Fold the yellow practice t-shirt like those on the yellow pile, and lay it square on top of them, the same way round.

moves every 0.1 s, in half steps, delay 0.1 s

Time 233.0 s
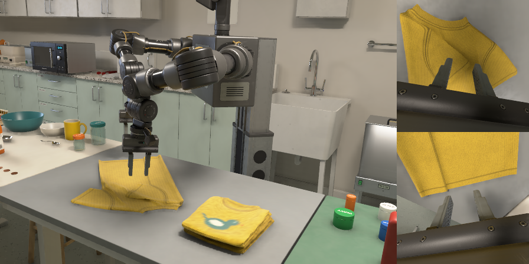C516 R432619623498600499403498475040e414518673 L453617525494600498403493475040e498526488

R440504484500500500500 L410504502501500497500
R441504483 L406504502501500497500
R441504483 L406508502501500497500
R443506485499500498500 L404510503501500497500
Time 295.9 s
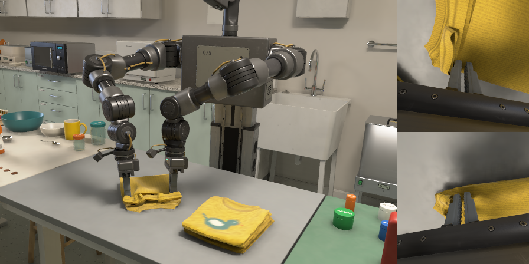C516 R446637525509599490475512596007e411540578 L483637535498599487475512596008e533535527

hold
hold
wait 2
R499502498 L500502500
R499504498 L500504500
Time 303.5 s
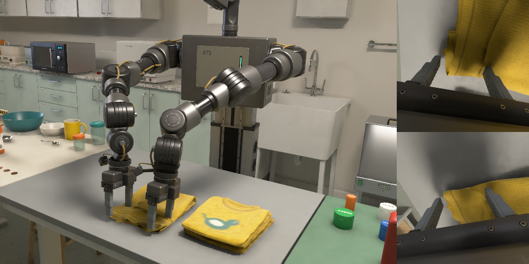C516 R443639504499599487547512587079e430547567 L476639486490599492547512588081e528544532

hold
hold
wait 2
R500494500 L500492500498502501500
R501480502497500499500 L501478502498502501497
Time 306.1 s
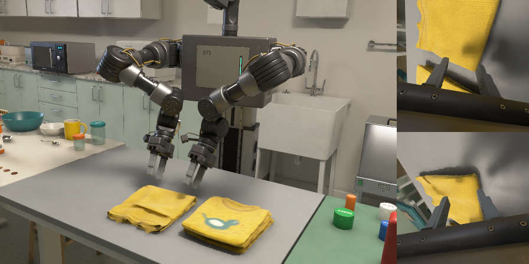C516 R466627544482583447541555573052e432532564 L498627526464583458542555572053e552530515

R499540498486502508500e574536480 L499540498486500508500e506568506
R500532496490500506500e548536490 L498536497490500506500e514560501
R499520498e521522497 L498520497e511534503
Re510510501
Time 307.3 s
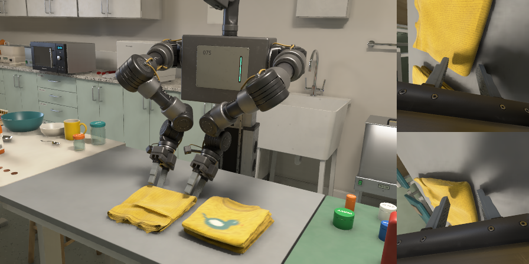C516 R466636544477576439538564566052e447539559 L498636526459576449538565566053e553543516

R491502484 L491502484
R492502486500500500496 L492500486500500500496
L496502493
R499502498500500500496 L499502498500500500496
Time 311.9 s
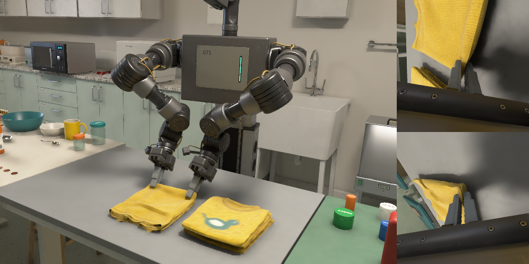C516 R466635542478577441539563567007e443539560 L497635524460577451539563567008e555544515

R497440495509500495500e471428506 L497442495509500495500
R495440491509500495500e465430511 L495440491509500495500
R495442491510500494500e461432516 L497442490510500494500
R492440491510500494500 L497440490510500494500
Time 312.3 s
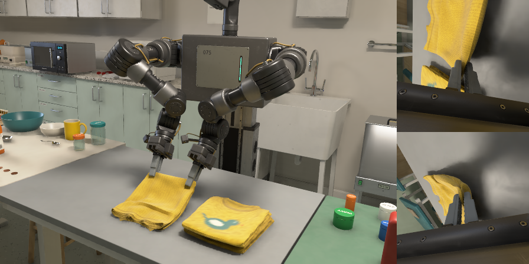C516 R465624542480581445541558571007e438526562 L496624523462581455541558571008e556535513

R495440491512500493500 L495440491512498493500
R497440495512500493500 L494440494512498493500
R498440497514500492500 L498440497514500492500
R500440500514500492500 L500440500514500492500
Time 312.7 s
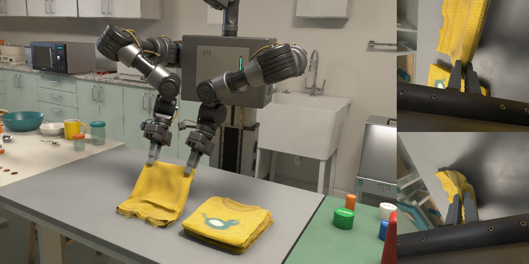C516 R464613540484586451543550575007e430514566 L495613522466586462542550575008e558524512

R502440503516500491500 L502440503516500491500
R503440505517500490500 L503438505517500490500
R504438507517500490500e474440534 L505438504517502490500
R504438507517500490500e478442534 L504438507519502489500
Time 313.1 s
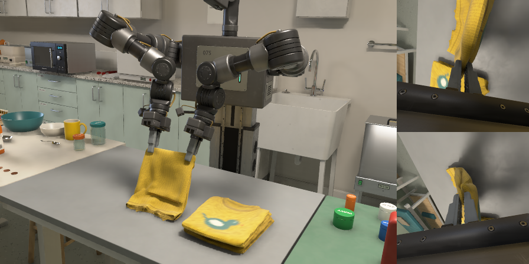C516 R464600541490592462546538580007e422501574 L496600522472592472546538580008e562511512

R506440510519502489500 L505440509519502489500
R510442513521502488500 L509442511519500489500
R512442516521502488500 L510444513519502489500
R518442519519502489500 L516442516521502488500
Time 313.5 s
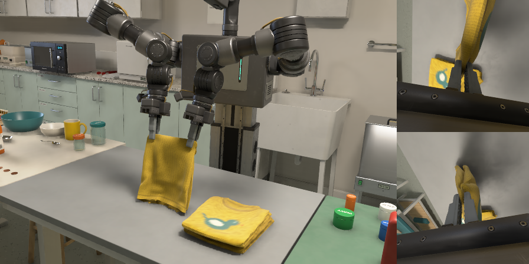C516 R466589543497596474549524584007e419492580 L497589524478596484549525584008e565503513

R523444524519504489500 L524444521521504488500
R531448528519504489500 L529448522518504487500
R535452528519504489500 L533454525518504487500e519462509
R540462528517504490500 L535462524516504488500e523456512
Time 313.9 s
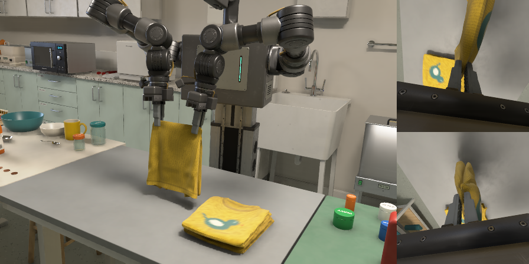C516 R470580547503599484552512584007e418487583 L501580528484599495552512585008e568497514

R543468526517504490500 L540468521517504490500e528456512
R548474527516506491500 L544474520516506491500e532466507
R554476524514506492500 L552476518514506492500
R561482525514506492500e530486487 L557480518511506491500
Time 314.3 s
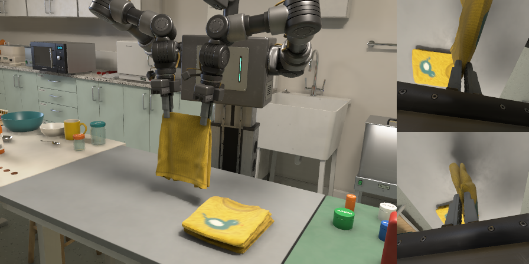C516 R478574552508599494555500583007e421483583 L509574532491599505555501583007e573490516

R566482521512504493500 L560482516511506491500
R565486520509506492500 L561486513511506491500
R564488518509506492500 L562490510509506492500
R562494515509506492500 L561492508509504492500
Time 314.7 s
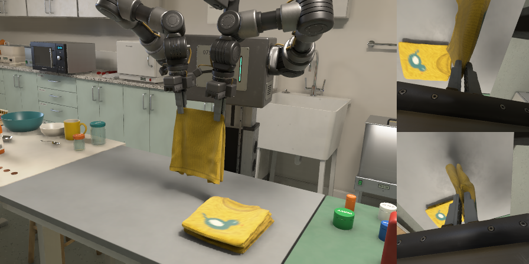C516 R490571556513599500558492581006e427481580 L520571535496599513558492581007e581488516

R563494512508504493500 L558494508508506493500
R561496508507504496500 L557496506509506495500
R562496507507506496500 L558496503507506496500
R564498506506506494500 L561498501506504494500
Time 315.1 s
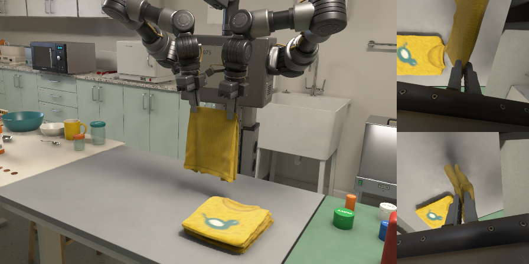C516 R503570558517598505561485578006e436482575 L532570536500598518561485578007e592488515

R564498506506506494500 L560498499506504494500e546484510
R560498504506504494500 L557498499506504494500e544474516
R558498503504504495500 L552496497504504495500e541478515
R548498502504504495500 L543498498504504495500e533492509
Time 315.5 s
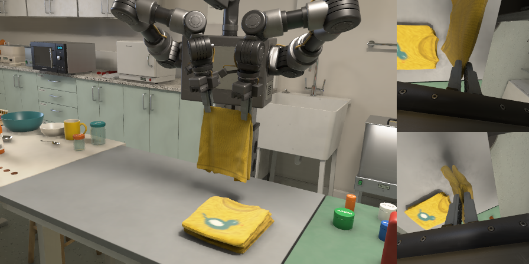C516 R514570559520598508562481576006e441483572 L542570536503598521562481576007e599485517

R533498501 L533498497
R516498500 L518498499
hold
R500500500
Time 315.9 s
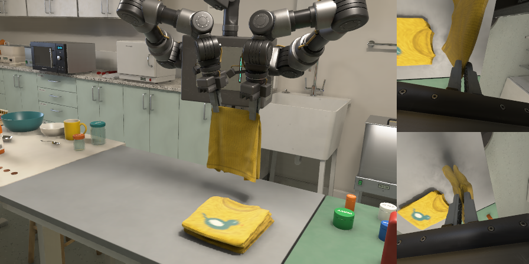C516 R520569559521597509563479575006e446484570 L548569535505597522563479575007e604484518

L498500501
hold
hold
hold
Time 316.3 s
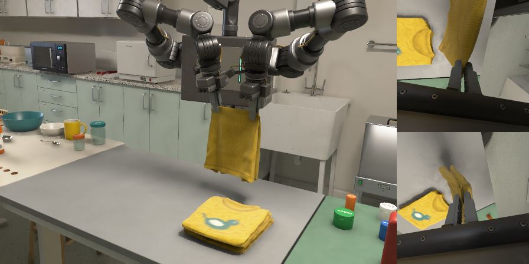C516 R520570559521597509563479575006e447484570 L547569535505597522563479575007e604484518

hold
hold
hold
hold
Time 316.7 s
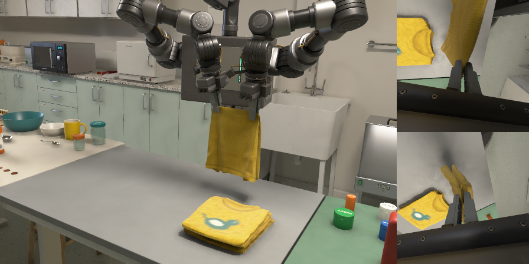C516 R520570559521597509563479575006e446484570 L547570535505597522563479575007e604484518

hold
hold
hold
hold
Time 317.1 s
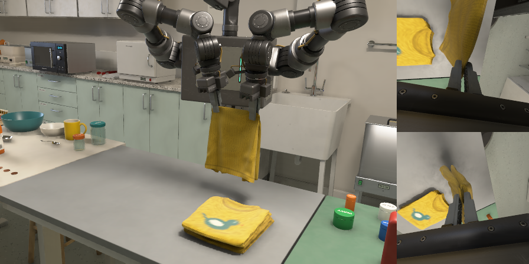C516 R520570559521597509563479575006e446484570 L548570535505597522563479575007e604485518

B507500509
B520500525
B536501543
R501504490 L503504489 B545502554
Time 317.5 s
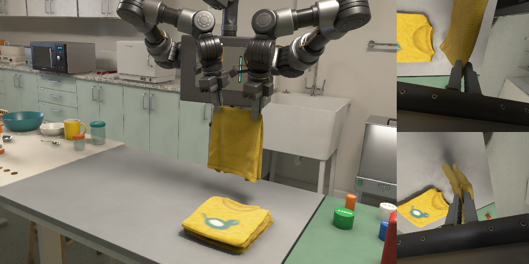C516 R521569555521597509560480577006e447484564 L550569533504598522560480578007e606484517

B545502556
B537502545
B521501526
hold
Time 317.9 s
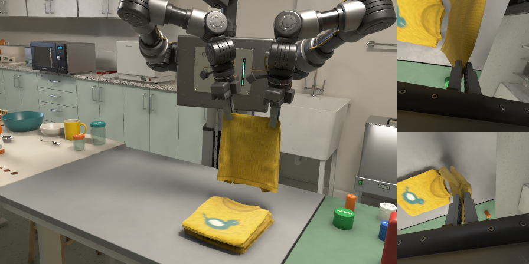C516 R530570534519597514548478585006e455484533 L562570516501597524548479585007e621485512

R495494515 L494494513
hold
hold
hold
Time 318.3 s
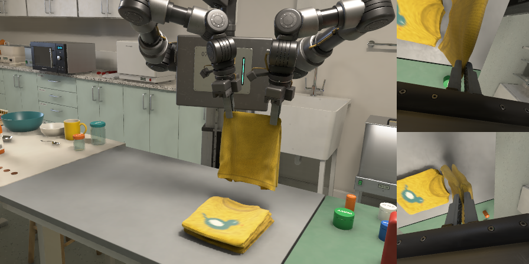C516 R529569537519597513548479585006e455484533 L560569519501597522548480586007e620484512

hold
hold
R499498505
hold
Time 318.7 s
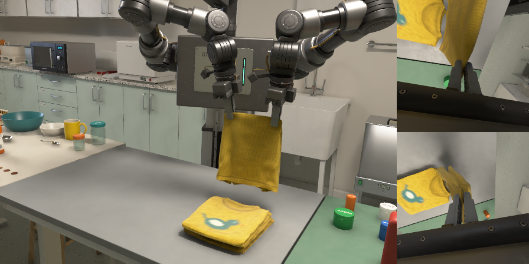C516 R529569536519597513548479585006e455484533 L561570518501597523548479585007e620485511

hold
hold
hold
R501506502 L501506502
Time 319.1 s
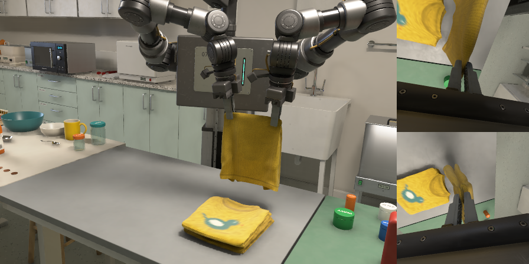C516 R529570536519597513548479585006e455484533 L561570518501597523548479585007e620485512

R501512502 L501512502
R502524499 L503524501
R503534498 L503534498
R503540498 L505540497
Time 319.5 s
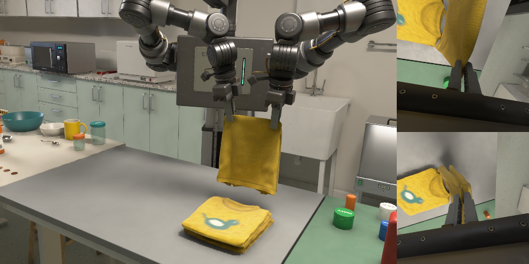C516 R529573536519597513548479585006e456486532 L561572518501597523548479585007e620486511

R504542500 L506542499
R504540500 L504540500
R504538500 L504540500
R503532498 L504532500
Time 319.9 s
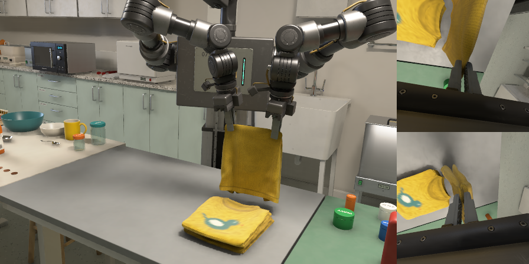C516 R530581536519597513548479585006e458493529 L562581518501597523548479585007e620493508

R502522499 L503522501
R500512500 L500510500
hold
hold
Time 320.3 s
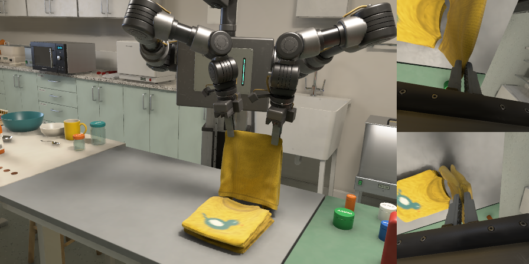C516 R531584535519597513548479585006e459495528 L563584518501597523548479585007e620495507

hold
hold
hold
hold
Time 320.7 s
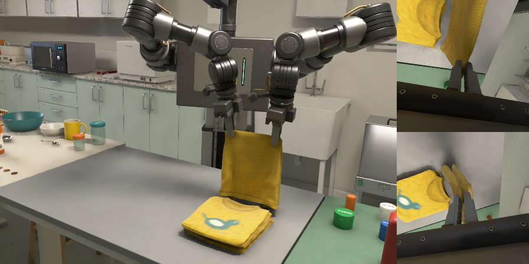C516 R531584536519597513548479585006e459495528 L563584518501597523548479585007e620495507

hold
hold
hold
hold
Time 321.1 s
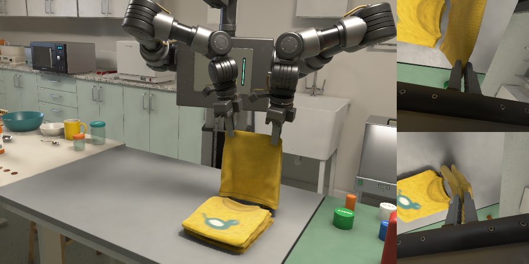C516 R531584536519597513548479585006e459495528 L563584518501597523548479585007e620495507

hold
hold
hold
hold
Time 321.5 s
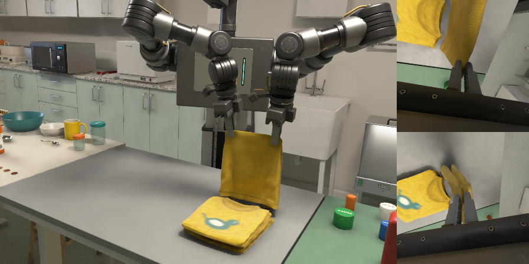C516 R531584536519597513548479585006e459495528 L563584518501597523548479585007e620495507

hold
hold
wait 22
R497500495 L497500495
R493500488 L493500488502502499500
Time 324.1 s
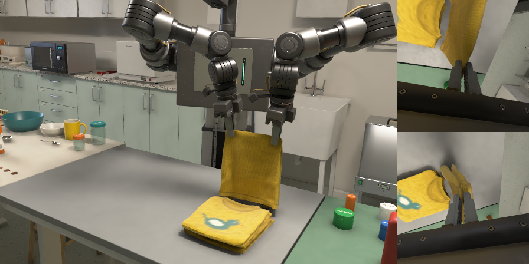C516 R531584535519597513548479585006e459495528 L562584517501597523548479585007e620495507

R487500478 L487500478
R480500470502500499500 L480500470
R477500465e481494504 L477500465502500499500
R476500463502498499500e481496504 L478502462
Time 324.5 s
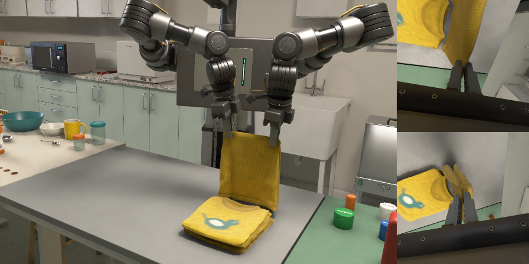C516 R528584531520597513548479585006e457495528 L560584513502597524548478585007e617495506

R478500462502498499500 L478502462
R478502462 L478504462502500499500
R477504460502500499500 L478504462e465498493
R475508461502500499500 L478508462e464498494
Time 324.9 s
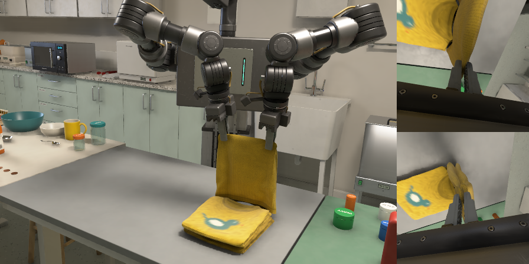C516 R524585524520597515547477585006e453495528 L556585506502597525548477585007e611496504

R478510462 L478508462500500500500
R479512464502500499500 L478512462502500499500
R480514466 L479514464
R480516466 L480518466
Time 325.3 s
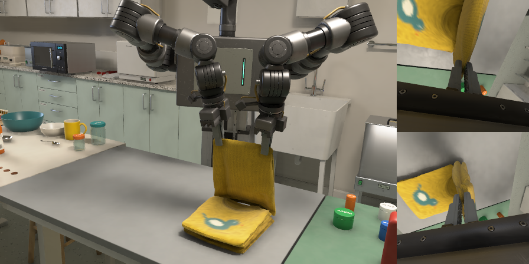C516 R520587517521597516547476585006e451497528 L551587499503596527548475584007e605496503

R480522466 L481522467
R481524467 L481524467
R482528469 L481528467
R482528469 L482528469
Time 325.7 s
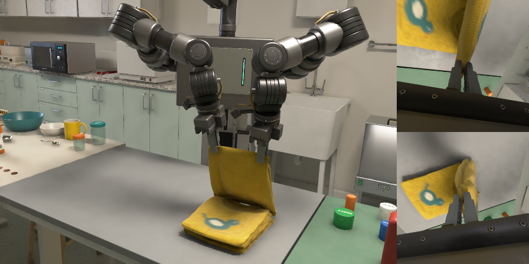C516 R516591510521597516547476585006e450500527 L548591492503596527548475584007e598499501

R482530469 L483530471
R482530469 L482528469
R483530471e504514495 L482530469
R484530472 L483530471498500501500
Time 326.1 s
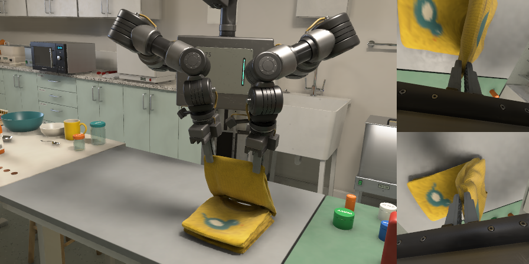C516 R513596504521596516547476585006e450504526 L544597487503596527548475584007e592503499

R484530472498500501500 L484530472
R484532472 L485532471
R483532471 L484532472497500499500
R483532471498500501500 L483532471
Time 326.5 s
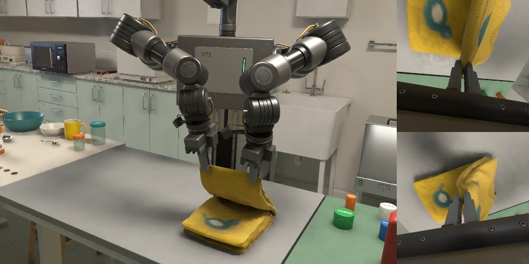C516 R510602499520597516547476585006e451507525 L541603481502596526548476584007e586508498

R483530471497502502500 L483532471497500502500
R483530471 L483530471497500502500
R484532472497500502500 L484530472497500502500
R484530472 L484530472497500502500
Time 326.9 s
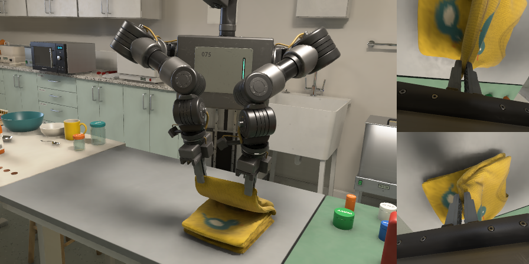C516 R506608493520597514548478585006e452512524 L538609476502597525548478585007e579513498

R484530472497500502500 L484530472497500502500
R484528472497500502500 L484528472497500502500
R488522479 L487522478
R491514484 L492516486
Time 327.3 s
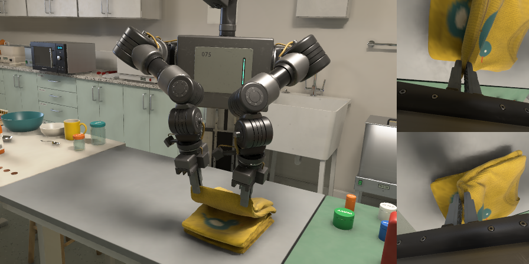C516 R503615488518598512548480586006e454517523 L535615470500597523549480585007e572519498

R496508493498500501500 L496508493498500501500
hold
hold
hold
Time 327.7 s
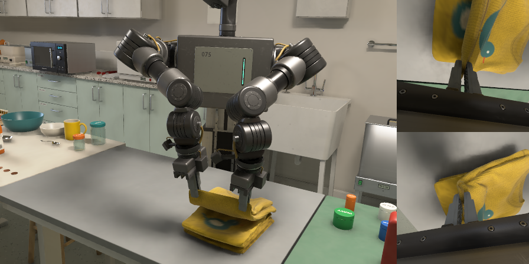C516 R503616487518598512548481586006e455518523 L534616469500598522549481585007e571520498

hold
R498502497 L498502497
R496504493 L496504493
R493508488497500499500 L493508488497498499500
R491510484496500500500 L491510484496498500500
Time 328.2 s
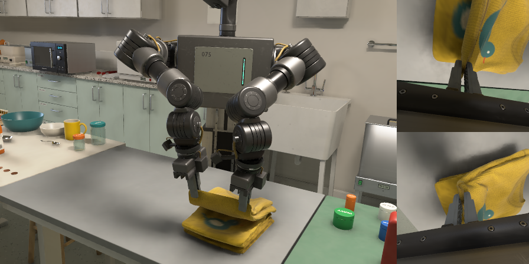C516 R502616486518598512548481586006e455518523 L534616468500598522549481585007e569521499

R487514482 L489512481494498501500
R489514481497500502500 L489514481
R489516481 L489516481497500502500
R490516483 L489518481497500502500
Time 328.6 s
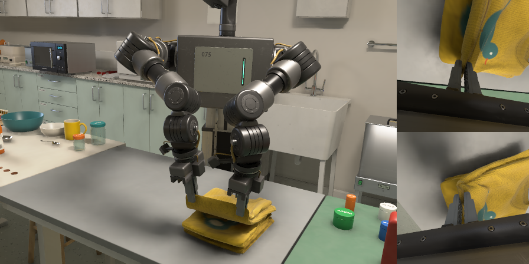C516 R500618483517598510548483586006e455520523 L532618465499598519548483586007e567523499

R488518484497500499500 L490518483
R490518483 L492518482
R491518484 L491518484
R492518486 L491518484
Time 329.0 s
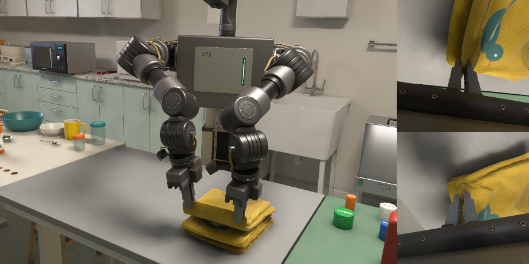C516 R498622480517598508548484586006e456523522 L530622462498598518548485586007e563528500

R494514490 L493514488
R495510491 L496510493
L496504498
R499502498
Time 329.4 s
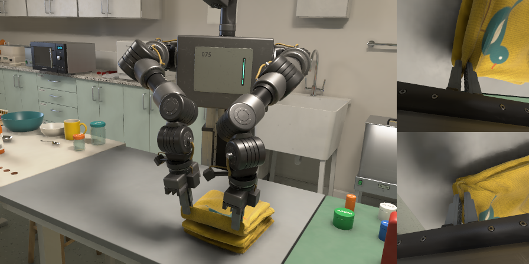C516 R497625478517598508548484586006e458526522 L529625460498598518548485586007e558532502

hold
hold
R498500497498500504503 L500500496498500501510
R496500493494500506522 L497500490493500504521
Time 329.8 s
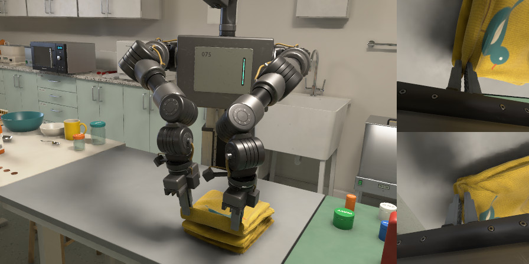C516 R497625477517598508548485586006e458526522 L529625459498598518548485586007e558532502

R492498486487502510500 L494498485488500507500
R490496483481502511512 L492496482483500510521
R487492478478500513500 L487492478479502512500
R487490478478500513500 L486490476478502513500
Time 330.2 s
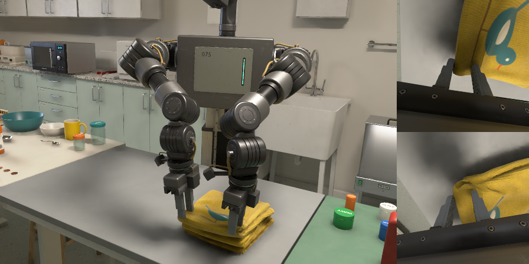C516 R495625475511599499550495587032e458525522 L527625457494599510549494587033e562531501

R489488481481500511500 L487488482481500511500
R492486486484500509503 L492484486484500509500
R495482491490500506500 L495480491488500507500
R497478495493500504500 L496476493491500505503
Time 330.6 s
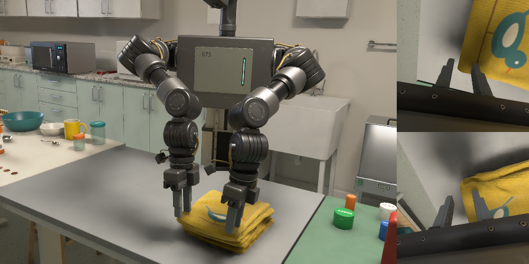C516 R493622471504599487549509587035e457522522 L525622453487599498549508587033e571527498

R496478498497500502500 L496478498
R499476498 L499476498498500501500
R499478498498500501500 L500478500
R500478500 L500478500
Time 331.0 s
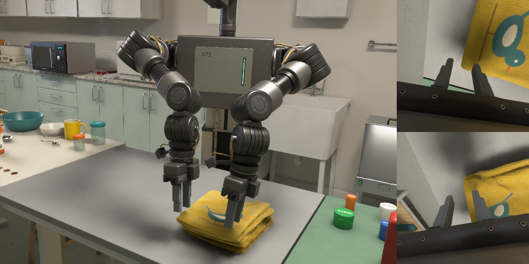C516 R493618470503599485549512586035e457518523 L525618452486599495549511586036e574523498

R502480503 L502480503
R503480505 L503480505
R504480507 L504480507
R505480509 L505482509
